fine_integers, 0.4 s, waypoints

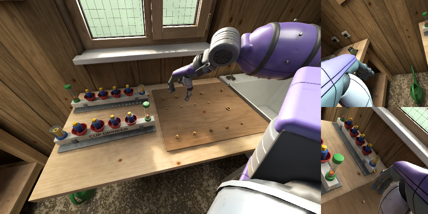R 367 -375 183, 0 0 -100, 100 -1 0, 60, tips 15 9 124, 24 84 125, 6 84 125, -10 40 66. L 399 361 341, 0 0 -100, -100 0 0, 96, tips 15 12 123, 21 -106 124, 4 -106 125, -13 -107 122. Base. Head -44 44. Camera 148 -57 471, 52 -50 -70, -69 -72 0
36666,-37483,18282,22273,22127,-25,5995,1465,924,12434,2385,8398,12547,606,8439,12521,-985,3997,6558,39944,36077,34052,22202,-22196,8,9600,1507,1200,12308,2108,-10567,12423,399,-10621,12530,-1252,-10689,12154,0,0,0,-7648,7687

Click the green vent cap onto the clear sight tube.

done
